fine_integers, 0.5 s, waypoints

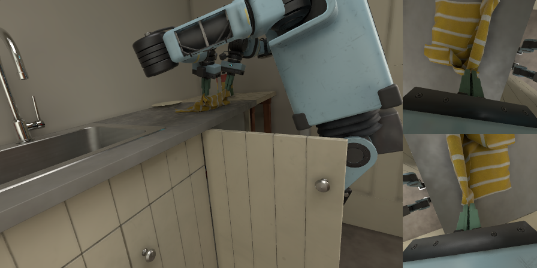R 391 -111 993, 27 17 -95, 96 -5 27, 2. L 403 72 996, 27 -17 -95, -96 4 -28, 3. Base. Camera -94 836 1064, 56 -78 -26, -83 -55 -12
39072,-11069,99269,21680,21173,4840,228,40308,7151,99580,-20654,22072,-4851,304,0,0,0

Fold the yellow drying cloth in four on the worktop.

36693,-11530,94715,22799,21947,3323,0,38012,6662,94916,-21725,22870,-3330,586,-7,0,1
